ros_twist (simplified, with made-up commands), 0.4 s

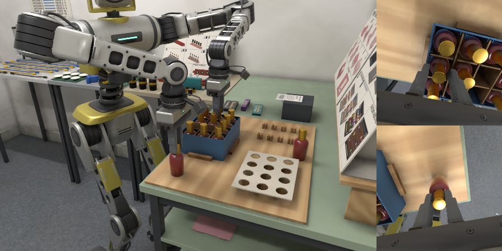R 433 -87 97, 0 0 -100, 38 -93 0, 21. L 357 177 101, 0 0 -100, 37 -93 0, 35. Base. Camera 960 -537 478, -66 62 -42, 69 72 -3

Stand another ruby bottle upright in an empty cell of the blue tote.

right_twist: {linear: {x: 0.000, y: 0.000, z: 0.042}, angular: {x: 0.00, y: 0.00, z: 0.00}}
right_gripper: {position: 0.000}
left_twist: {linear: {x: 0.007, y: 0.002, z: 0.038}, angular: {x: 0.00, y: 0.00, z: 0.00}}
left_gripper: {position: 0.035}
cmd_vel: {linear: {x: 0.000, y: 0.000}, angular: {z: 0.000}}
